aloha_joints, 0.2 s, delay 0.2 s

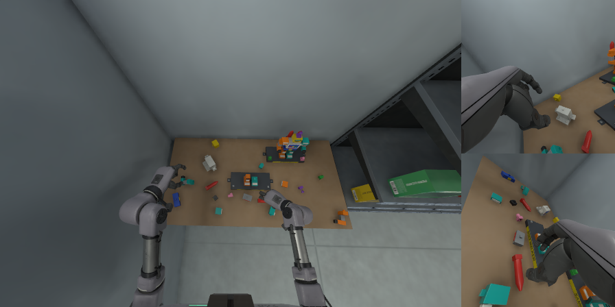R joints -21 5 105 41 -56 -68, 328 -199 101, 16 3 -99, 59 80 11, 49, tips 15 15 125, 23 79 126, 5 79 126, -11 40 66, -27 38 59. L joints -21 4 136 19 -59 0, 403 214 330, 30 -29 -91, -94 7 -33, 31, tips 15 -14 125, 23 -78 126, 5 -44 74, -11 -40 66, -27 -38 60. Torso joints 670. Base. Head 0 66. Camera 219 0 980, 41 0 -91, 0 -100 0
[-0.360, 0.062, 2.372, 0.337, -1.031, 0.006, 0.33, 0.015, -0.014, 0.125, 0.023, -0.078, 0.126, 0.005, -0.044, 0.074, -0.011, -0.040, 0.066, -0.027, -0.038, 0.060, -0.366, 0.079, 1.839, 0.709, -0.979, -1.179, 0.51, 0.015, 0.015, 0.125, 0.023, 0.079, 0.126, 0.005, 0.079, 0.126, -0.011, 0.040, 0.066, -0.027, 0.038, 0.059, 0.670, 0.000, 0.000, 0.000, 0.001, 1.153]

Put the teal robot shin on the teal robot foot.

[-0.359, 0.060, 2.371, 0.336, -1.031, 0.004, 0.33, 0.015, -0.014, 0.125, 0.023, -0.078, 0.126, 0.005, -0.044, 0.074, -0.012, -0.040, 0.066, -0.027, -0.038, 0.060, -0.547, 0.108, 1.841, 0.757, -0.695, -1.656, 0.51, 0.015, 0.014, 0.125, 0.024, 0.079, 0.126, 0.005, 0.079, 0.126, -0.012, 0.040, 0.065, -0.027, 0.038, 0.059, 0.670, 0.000, 0.000, 0.000, 0.001, 1.153]
